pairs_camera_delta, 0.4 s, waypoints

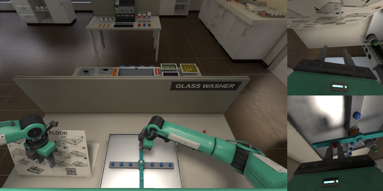R -15 293 750, -36 72 59, 0 63 -77, 14. L -427 295 580, -10 87 48, 95 23 -21, 53. Base. Head 0 48. Camera 868, 0 -67 -74

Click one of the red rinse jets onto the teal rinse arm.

R: position x=+2 y=-3 z=-4 rotation rx=+5.2 ry=+0.6 rz=-0.6 grip=-14 | L: position x=-1 y=-2 z=+3 rotation rx=-0.1 ry=+0.0 rz=+0.0 | base forward=+0 left=+0 turn_left=+0.0
